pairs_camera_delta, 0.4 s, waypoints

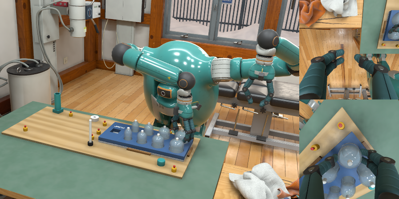R 130 146 1389, -4 93 38, 53 34 -78, 50, tips 0 -34 145, 12 34 146, -12 33 146. L 403 6 1282, -6 93 35, -92 -19 34, 24, tips 0 21 146, 12 -20 147, -12 -20 147. Base. Camera 690, 6 -93 -36

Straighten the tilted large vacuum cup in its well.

R: position x=+0 y=+1 z=+0 rotation rx=+0.3 ry=-0.3 rz=-0.2 grip=+4 thumb thumb_x=+0 thumb_y=-3 thumb_z=+0 index index_x=+0 index_y=+2 index_z=+0 middle middle_x=+0 middle_y=+3 middle_z=+0 | L: position x=+0 y=+0 z=+0 grip=+1 thumb thumb_x=+0 thumb_y=+0 thumb_z=+0 index index_x=+0 index_y=+0 index_z=+0 middle middle_x=+0 middle_y=+0 middle_z=+0 | base forward=+0 left=+0 turn_left=+0.0
